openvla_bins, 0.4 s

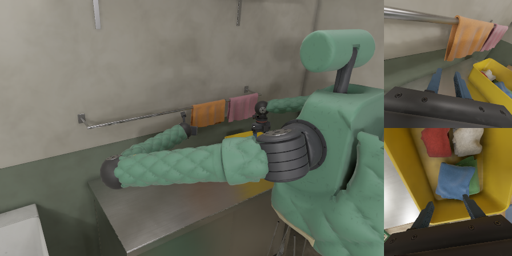R 412 82 1742, 1 94 33, 87 -17 46, 69. L -15 6 1625, 14 -5 99, 99 9 -13, 30. Base. Camera 948, 3 -92 -40

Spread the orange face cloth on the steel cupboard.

121 104 129 154 96 149 135 128 128 128 128 128 128 70 128 128 128
